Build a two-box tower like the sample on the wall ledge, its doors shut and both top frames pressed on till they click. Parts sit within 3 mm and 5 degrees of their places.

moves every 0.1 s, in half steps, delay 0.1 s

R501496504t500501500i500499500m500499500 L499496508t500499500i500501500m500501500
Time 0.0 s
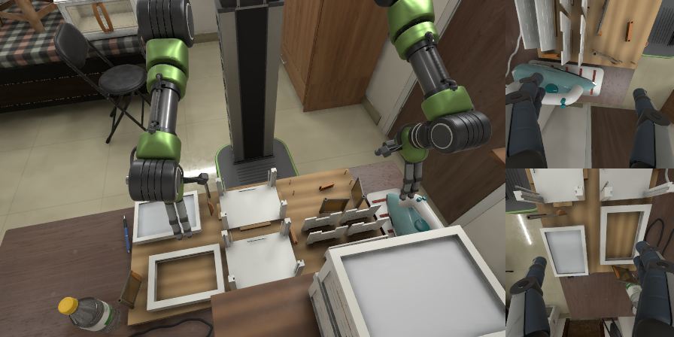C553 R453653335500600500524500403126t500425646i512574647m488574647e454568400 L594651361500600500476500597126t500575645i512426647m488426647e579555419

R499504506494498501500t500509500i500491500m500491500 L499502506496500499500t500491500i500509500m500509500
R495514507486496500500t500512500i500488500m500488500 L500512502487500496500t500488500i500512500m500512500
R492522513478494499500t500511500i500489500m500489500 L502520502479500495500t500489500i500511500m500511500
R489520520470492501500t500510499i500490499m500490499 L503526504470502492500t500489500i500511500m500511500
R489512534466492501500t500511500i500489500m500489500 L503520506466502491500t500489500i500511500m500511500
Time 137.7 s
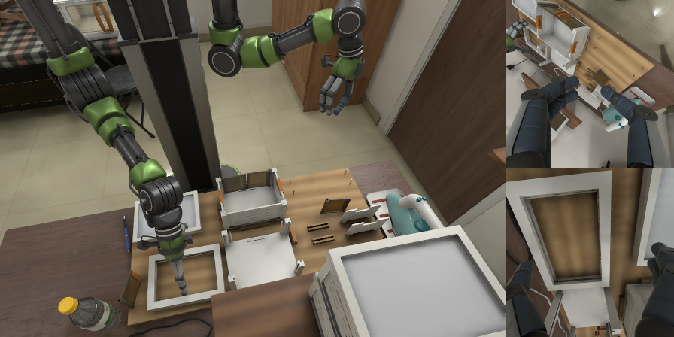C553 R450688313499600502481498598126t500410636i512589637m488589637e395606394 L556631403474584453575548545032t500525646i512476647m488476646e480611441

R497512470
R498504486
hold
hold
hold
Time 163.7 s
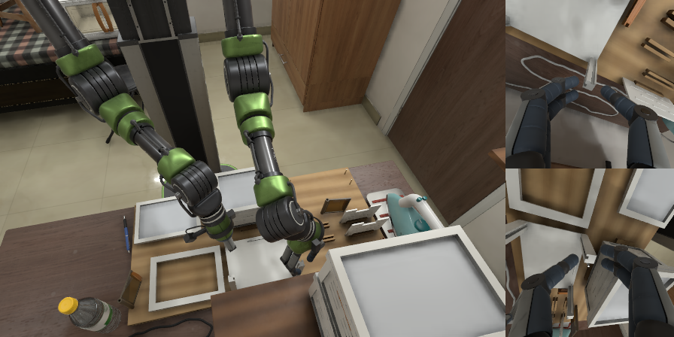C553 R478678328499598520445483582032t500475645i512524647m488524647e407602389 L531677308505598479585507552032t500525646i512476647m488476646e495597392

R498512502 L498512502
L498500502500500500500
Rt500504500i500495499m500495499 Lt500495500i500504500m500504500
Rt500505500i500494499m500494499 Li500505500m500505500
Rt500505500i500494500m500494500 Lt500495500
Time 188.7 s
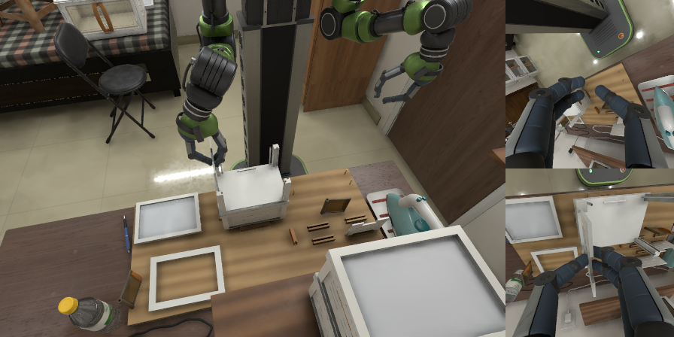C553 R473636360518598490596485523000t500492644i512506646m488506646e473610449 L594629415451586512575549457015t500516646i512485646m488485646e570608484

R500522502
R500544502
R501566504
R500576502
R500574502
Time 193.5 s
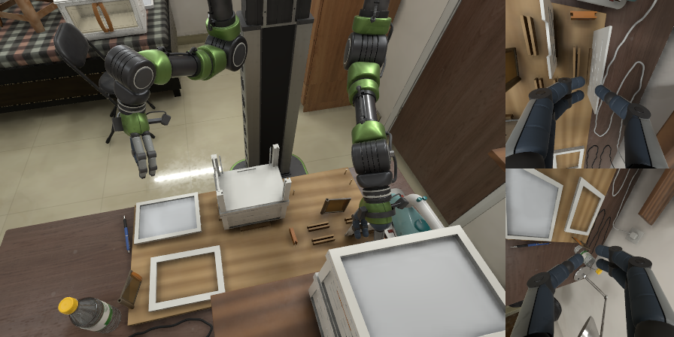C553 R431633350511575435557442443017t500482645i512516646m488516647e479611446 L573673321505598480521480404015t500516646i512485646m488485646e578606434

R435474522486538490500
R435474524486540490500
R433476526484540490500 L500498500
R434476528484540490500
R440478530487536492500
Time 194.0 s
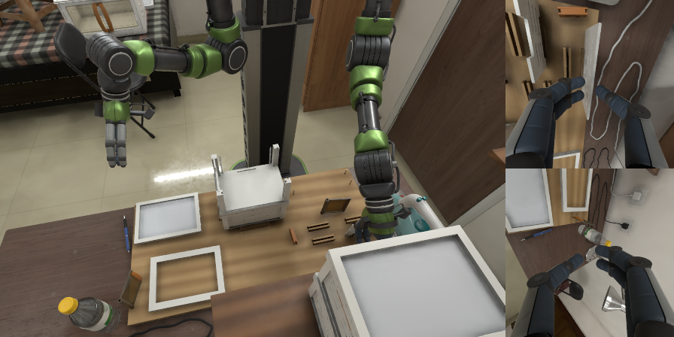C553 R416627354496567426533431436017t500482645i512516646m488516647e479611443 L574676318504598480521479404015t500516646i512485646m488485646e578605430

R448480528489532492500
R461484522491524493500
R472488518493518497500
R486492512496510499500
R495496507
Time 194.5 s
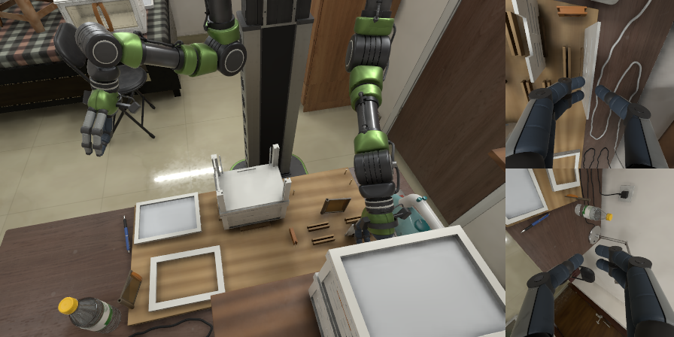C553 R404623359482561423514424437017t500482645i512516646m488516647e478611441 L574676317504598480521479404015t500516646i512485646m488485646e578605429

hold
hold
L502516500500502500500
L501534496
L501548494
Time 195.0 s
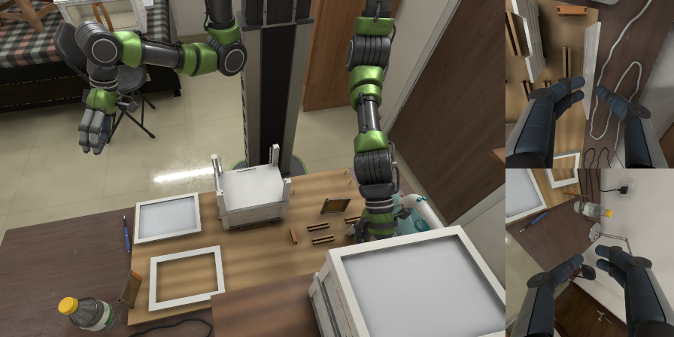C553 R404623360481560422513423437017t500482645i512516646m488516647e478611441 L574676317504598480521479404015t500516646i512485646m488485646e578605429

L501548492
L501540496
L501528496
L502516500
R501498504
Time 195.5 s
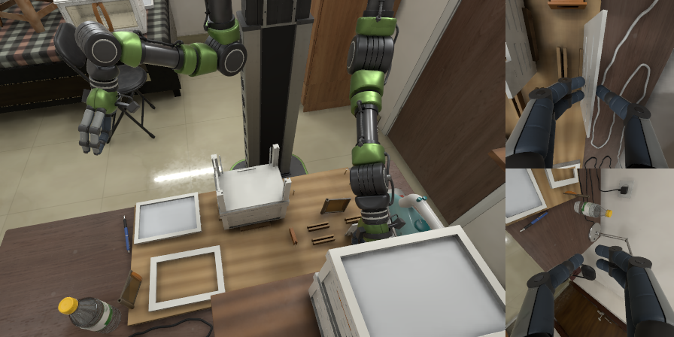C553 R404623360481560423513423437017t500482645i512516646m488516647e478611441 L574686316504598480520479404015t500516646i512485646m488485646e577602424

hold
Lt500495500i500504500m500504500
Li500505500m500505500
Lt500495500
Lt500495500i500505500m500505500
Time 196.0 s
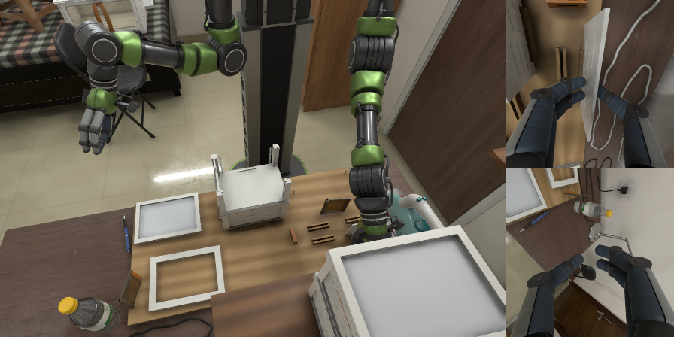C553 R404623360481560422513423437017t500482645i512516646m488516647e478611441 L574687316504598480520479404009t500513646i512487647m488487647e577602423

Lt500495500i500505500m500505500
Lt500495500i500505500m500505500
Lt500493497i500505498m500505498
Lt500480488i500515492m500515492
Lt500469478i500524486m500524486
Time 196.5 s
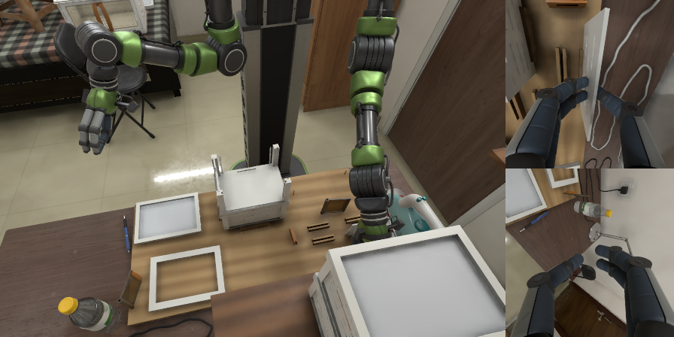C553 R404623360481560422513423437017t500482645i512516646m488516647e478611441 L574687316504598480520479404001t500509646i512491647m488491647e577602423

Lt500467476i500527484m500527484
Li500527484m500527484
Lt500469478
hold
hold
L502474500
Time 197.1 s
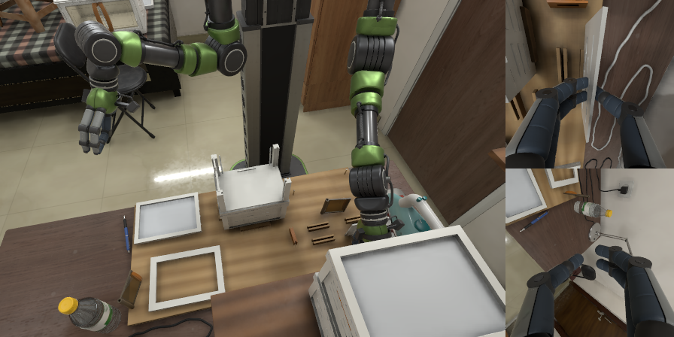C553 R404623360481560423513423437017t500482645i512516646m488516647e478611441 L574687316504598480520480404000t500507644i512492646m488492646e577602423

L500450502
L498434510
L491432524
L467432537502500502500
L438430542507500503500
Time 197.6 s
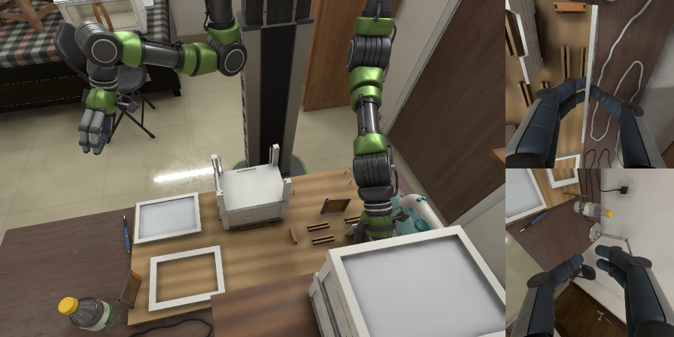C553 R404623360481560423513423437017t500482645i512516646m488516647e478611441 L573676318504598480520479404000t500506643i512492646m488492646e578604428

L412432536511502504500
L396436524515502506500t500471480i500528484m500528484
L390438519517500505500
L387438517517500505500
L390440523515500504500
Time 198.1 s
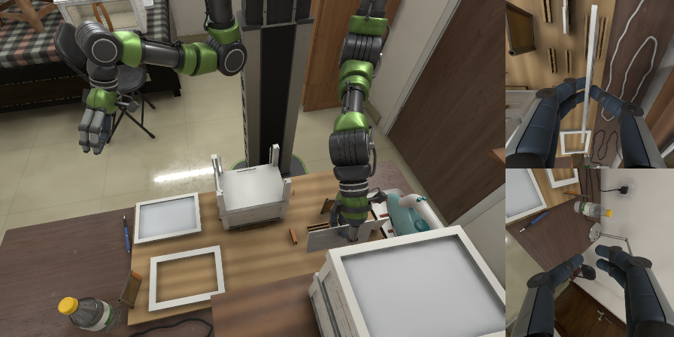C553 R404623360481560423513423437017t500482645i512516646m488516647e478611441 L552662324501599489520489403000t500506643i512492646m488492646e573605431

L391440531515500504500
L395438539515500504500
L395438542515500504500
L398438546517500503500
L400438550517500503500
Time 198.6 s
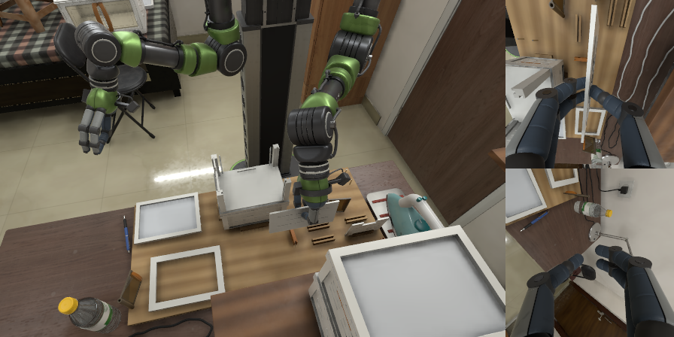C553 R403623360481560423513423437017t500482645i512516646m488516647e478611441 L531650330499600499521499402000t500506643i512492646m488492646e565602426

L405438555517500503500t500471481i500529483m500529483
L408438559514500502500
L416440559512500502500
L428446558512500500500
L446458547510502500500
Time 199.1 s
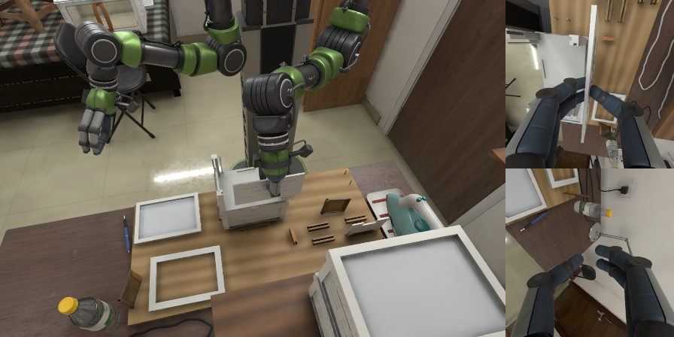C553 R403623360481560423513423437017t500482645i512516646m488516647e478611441 L507636343497599511521511403000t500506643i512492646m488492646e555598423

L463470534508502501500
L479482521
L488488514
L495494509
L499496506
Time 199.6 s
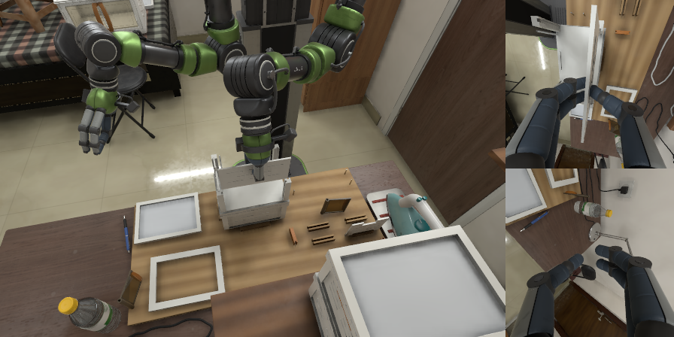C553 R403623360481560423513423437017t500482645i512516646m488516647e478611441 L500630349497599515520516403000t500506643i512492646m488492646e550596423

Lt500472482i500529482m500529482
hold
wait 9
L502506502496498501500
L502516500494498499500
L502520500494498499500
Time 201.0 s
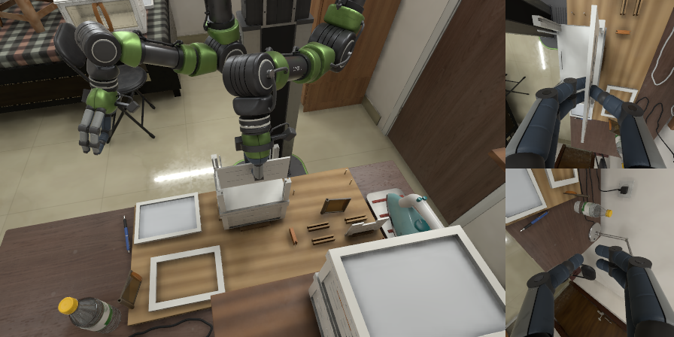C553 R403623360481560423513423437017t500482645i512516646m488516647e478611441 L500630349497599515520515403000t500506644i512492646m488492646e550596423

L502518500
L500514502t500473483
L500512502
L501508504
L503504504
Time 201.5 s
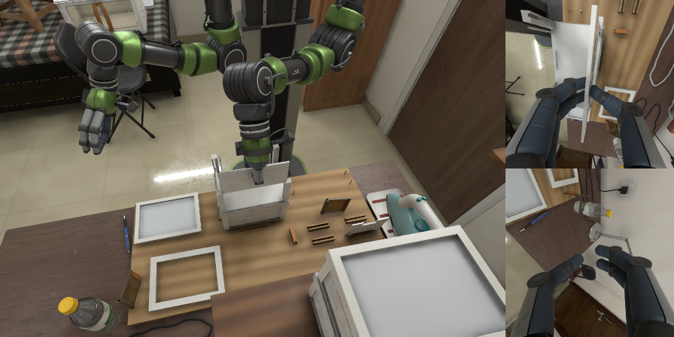C553 R403623360481560423513423437017t500482645i512516646m488516647e478611441 L500634349497599512521513403000t500506644i512492646m488492646e551597424

hold
hold
L502520502i500530481m500530481
L502544502
L503568504
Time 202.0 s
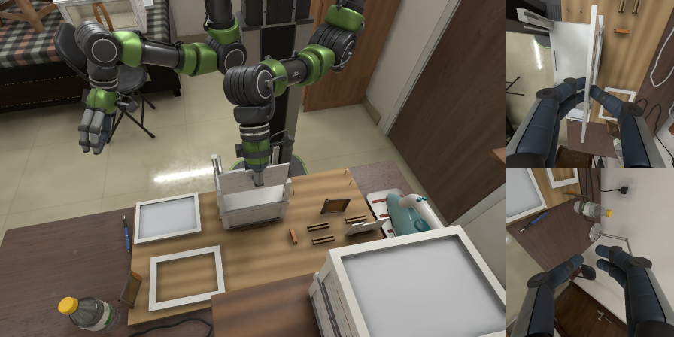C553 R403623360481560423513423437017t500482645i512516646m488516647e478611441 L500637349497599512521513403000t500506644i512492646m488492646e551597425

L501576504
L501572504
L500562502
L502544502
L502528502
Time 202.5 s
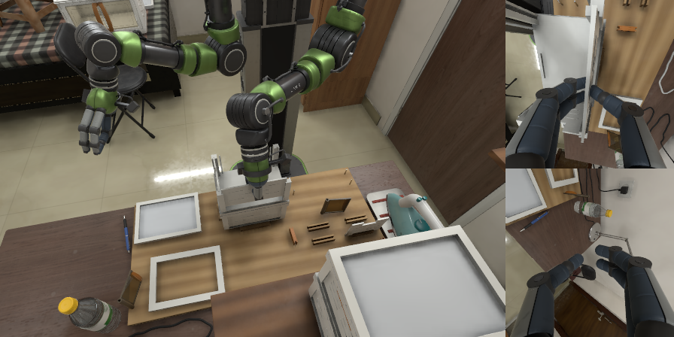C553 R403623360481560423513423437017t500482645i512516646m488516647e478611441 L500653349497599513521513403000t500506644i512492646m488492646e552599426

L502514502
Lt500480489i500523487m500524487
Lt500493497i500508497m500509497
Lt500501500i500499500m500499500
Lt500502500i500498500m500498500
Lt500503500i500497500m500497500
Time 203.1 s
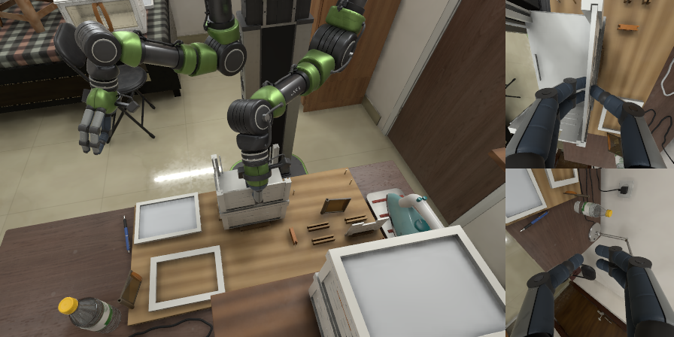C553 R403623360481560422513423437017t500482645i512516646m488516647e478611441 L500656349497599512521513403000t500508644i512490647m488490647e553599426

Lt500503500i500497500m500497500
hold
Lt500502500
Lt500503501
Lt500503501i500499500m500499500
Lt500503501
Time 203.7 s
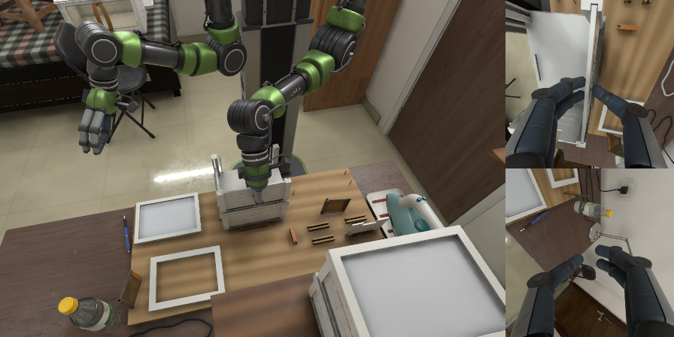C553 R403623360481560423513423437017t500482645i512516646m488516647e478611441 L500656349497599512521513403008t500512645i512487647m488487647e553599426

hold
hold
L501480504t500501501i500499500m500499500
L501462504t500503501i500497500m500497500
L503448504t500503500
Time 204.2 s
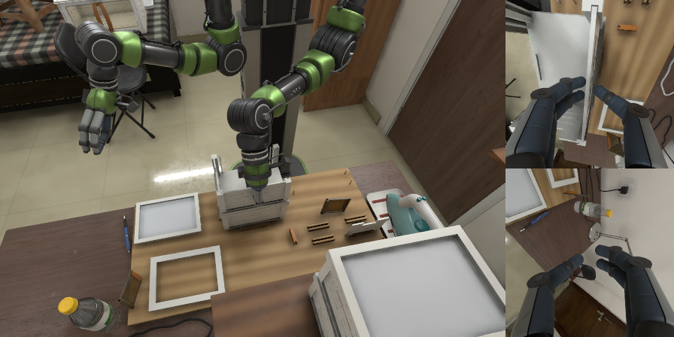C553 R403623360481560423513423437017t500482645i512516646m488516647e478611441 L500654349497599512521513403012t500515646i512486647m488486647e553599426

L502446502
L502452502
L500462502
L500476502
hold
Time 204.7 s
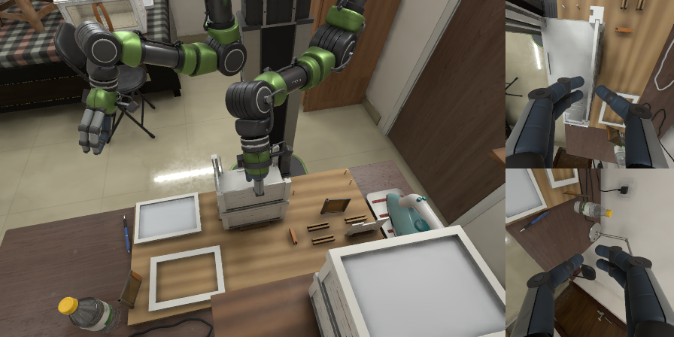C553 R403623360481560423513423437017t500482645i512516646m488516647e478611441 L500644349497599512521513403017t500518645i512483647m488483647e552598426

hold
hold
L503496504
R502488502e498490498 L503488504e500488500
R502470502e498472498 L503472504e500472500
R500454502e498456498 L502456502e500456498
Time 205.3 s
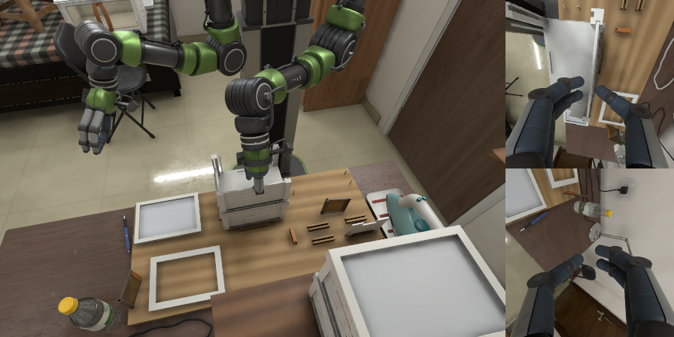C553 R404622360481560423513423437017t500482645i512516646m488516647e478610441 L500642349497599512521513403017t500518645i512483647m488483647e552598426

R501448504e498450498 L502448502e500448498
R501452504e500452500 L502452502e500452498
R503468504e500466500 L501468504e500466498
hold
hold
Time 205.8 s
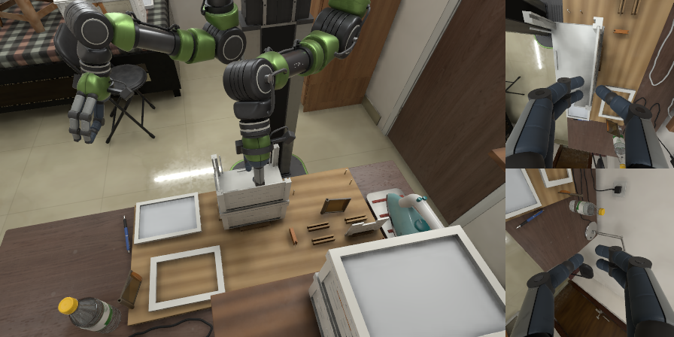C553 R403613360481560423513423437017t500482645i512516646m488516647e478601441 L500633349497599512521513403017t500518645i512483647m488483647e552588426

hold
L502470500
L506446499
L528440496499500496500
L553460492498502490500
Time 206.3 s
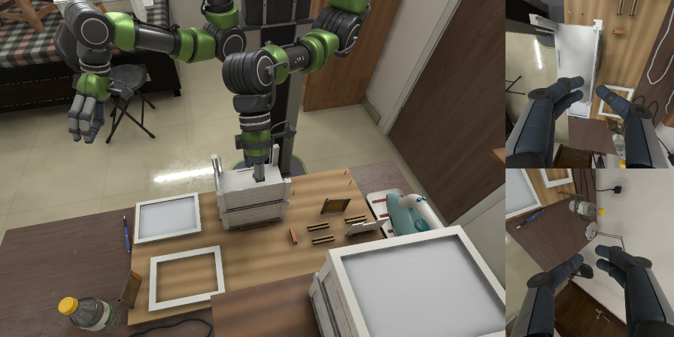C553 R403613360481560423513423437017t500482645i512516646m488516647e478600441 L500629349497599512521513403017t500518645i512483647m488483647e552588425

L575504490498502486500
L586546491498504486500
L586574495500504484500
L587584499500504484500
L585586503500504484500
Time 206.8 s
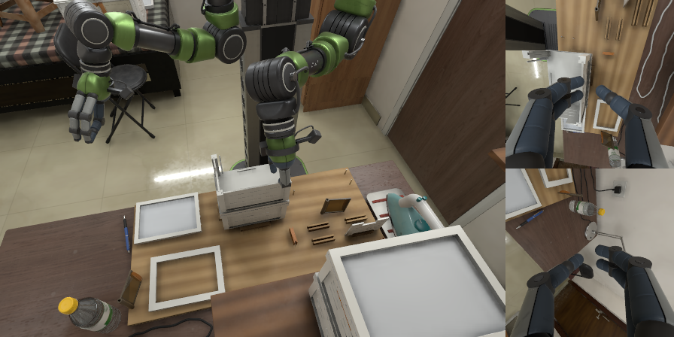C553 R404613360481560423513423437017t500482645i512516646m488516647e478600442 L515632346506599511520510403017t500518645i512483647m488483647e557590427

L588584507500506486500
L589584513502506486500
L590582519502506486500
L589580523502508486500
L587580527502508488500
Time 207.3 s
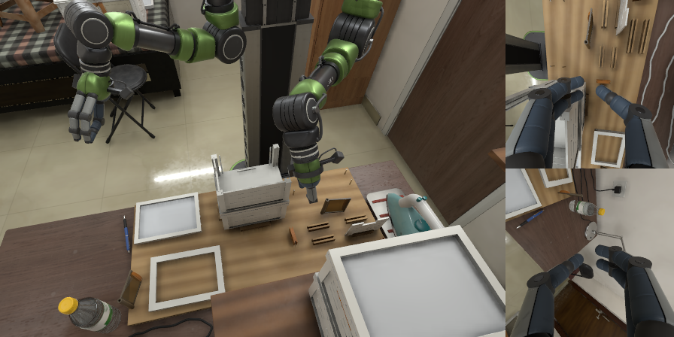C553 R403613360481560423513423437017t500482645i512516646m488516647e478600441 L537652348519597512517509402017t500518645i512483647m488483647e565594433

L588580531502508488500
L586576535502508488500
L580570536502508488500
L570562536502508490500
L555548530503506491500
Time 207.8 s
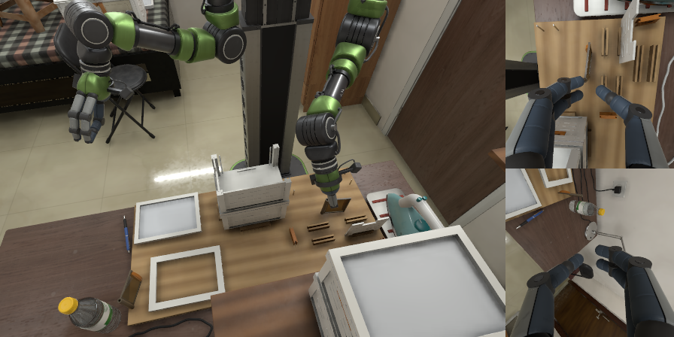C553 R403613360481560422513423437017t500482645i512516646m488516647e478600441 L555670355529595513511510401017t500518645i512483647m488483647e572598441

L538534524503504493500
L525520516
L516512512500502498500
hold
hold
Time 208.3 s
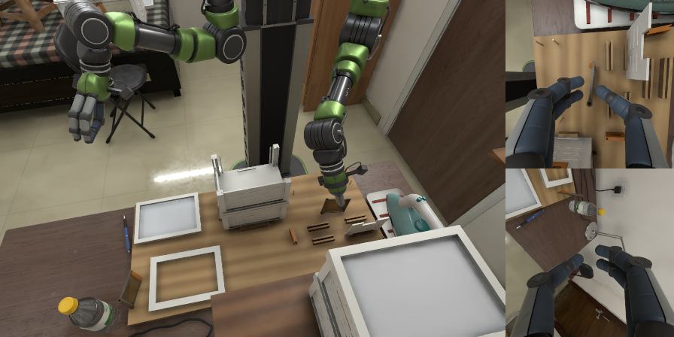C553 R403613360481560423513423437017t500482645i512516646m488516647e478600441 L563676359533593514509511401017t500518645i512483647m488483647e575599446

L502498502500500500500
hold
hold
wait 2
L504510501500496500500
L506520499500494500500
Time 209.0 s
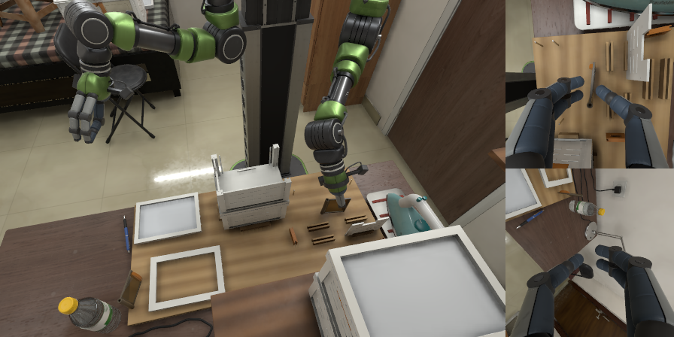C553 R403613360481560423513423437017t500482645i512516646m488516647e478600441 L563676359533593514509511401017t500518645i512483647m488483647e575599446

L506532499
L504538499
L502536500500498500500
L502528502
hold
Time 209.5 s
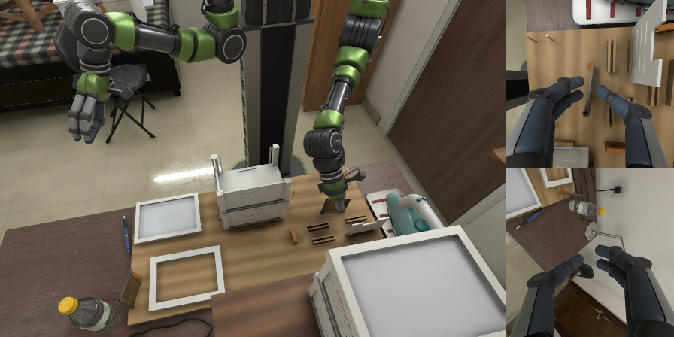C553 R404613360481560423513423437017t500482645i512516646m488516647e478600441 L564683358533593515512512401017t500518645i512483647m488483647e574598443

hold
L500500502
Lt500496500i500505500m500505500
Lt500495500m500506500
Li500506500m500506500
Lt500495500i500506500m500506500
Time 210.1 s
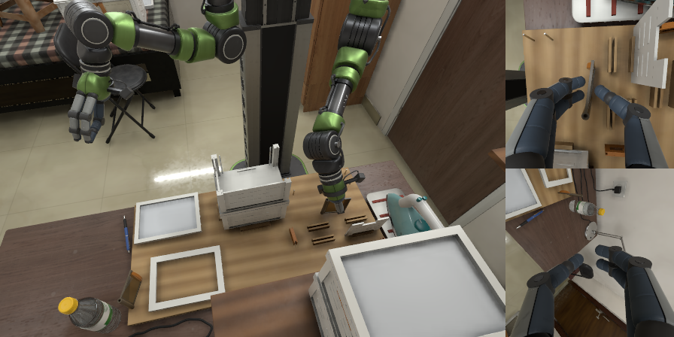C553 R403613360481560423513423437017t500482645i512516646m488516647e478600441 L564685359533593515512512401011t500515645i512486647m488486647e573598442

Lt500495500i500506500m500506500
Lt500495500i500506499m500506499
Lt500495500i500505499
Lt500494497i500505497m500506497
Lt500481489i500515492m500516492
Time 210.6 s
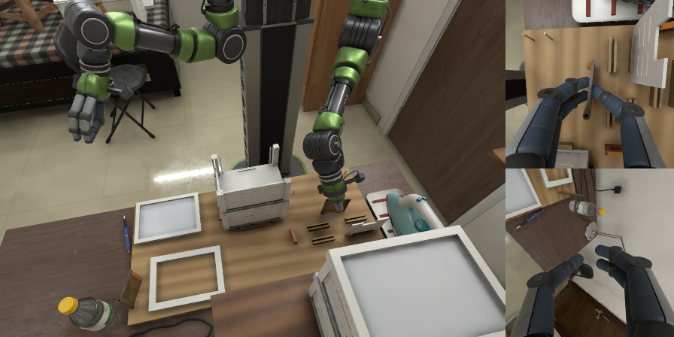C553 R403613360481560423513423437017t500482645i512516646m488516647e478600441 L564685359533593515512512401000t500509646i512493647m488493647e573598442

Lt500470479i500525486m500525485
Lt500468477i500527484m500528483
Lt500470478
L500494502
L501470504t500471479
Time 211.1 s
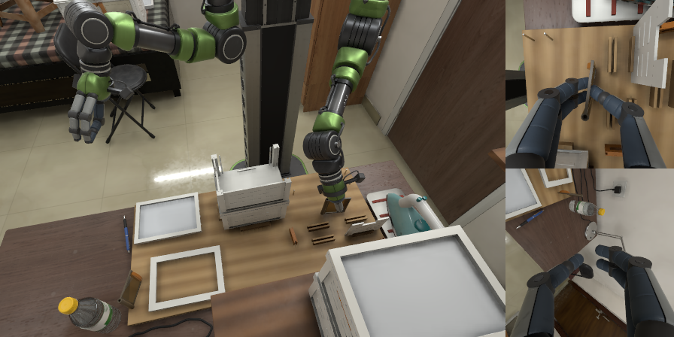C553 R403613360481560423513423437017t500482645i512516646m488516647e478600441 L564685359533593515512512401000t500506644i512494646m488494646e573598442

L498440510
L497408521
L492390530
L479386532
L458396529502498500500
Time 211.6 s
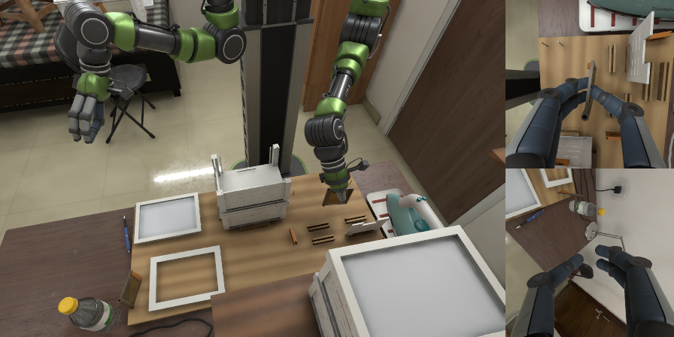C553 R403613360481560423513423437017t500482645i512516646m488516647e478600441 L563671361533593515512511401000t500506643i512494646m488494646e576599448

L427420515504496501500
L399446499506496501500
L381460490506494501500
L375464493504494501500
L375460501502494502500
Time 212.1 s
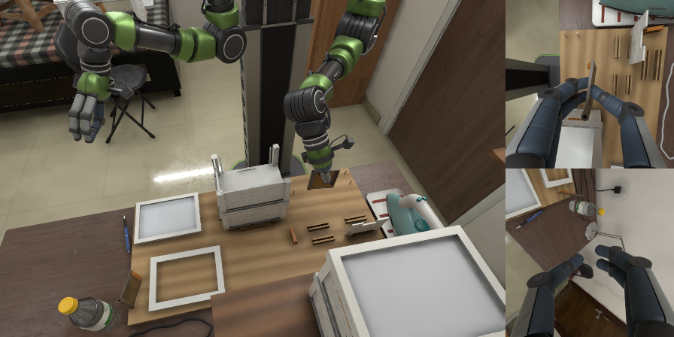C553 R404613360481560423513423437017t500482645i512516646m488516647e478600441 L549655364532593517514513402000t500506643i512494646m488494646e571598444

L378458509502494502500
L379456517502494502500
L382454520502492502500
L383450526
L385448530502494500500
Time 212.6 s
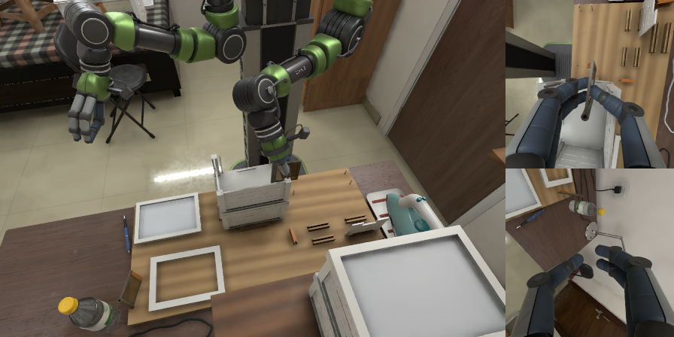C553 R403613360481560423513423437017t500482645i512516646m488516647e478600441 L521647364531593520518515403000t500506643i512494646m488494646e556593434

L388446537502494500500
L391446541500492500500
L400448544
L414452544500494500500
L437462536500496500500
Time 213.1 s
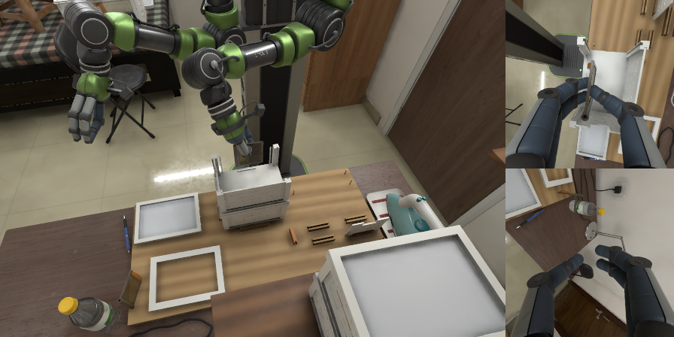C553 R403613360481560423513423437017t500482645i512516646m488516647e478600442 L493634372530593522524516404000t500506643i512494646m488494646e540584430

L458472527
L474484518500498500500
L484488513
Lt500471480i500527484
L499496504
